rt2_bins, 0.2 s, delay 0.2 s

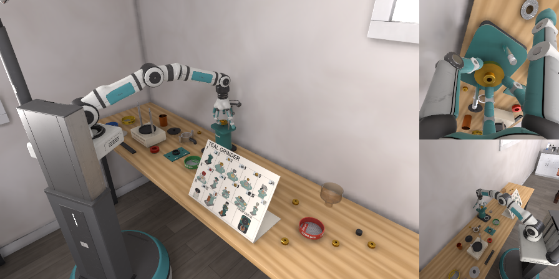R 631 -458 196, 0 0 -100, -58 81 0, 46, tips 0 -30 146, 100 -33 140, 19 26 146, -18 25 146, -100 -33 140. Base. Camera -813 -1011 983, 79 35 -51, 39 -92 -4

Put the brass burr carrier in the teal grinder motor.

0 128 128 124 128 128 128 204 128 128 128 128 128 128 128 128 128 128 128 128 128 128 128 128 128 128
